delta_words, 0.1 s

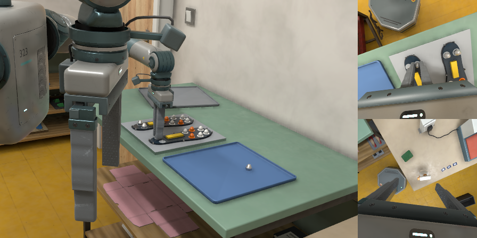R -86 274 471, 0 100 0, -5 0 -100, 128. L -35 561 1315, 0 100 0, -37 0 93, 17. Base. Camera 595, 2 36 93, 100 -7 0

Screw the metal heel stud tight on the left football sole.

R right 0 L down 1 cw 36 close 17 B500500500
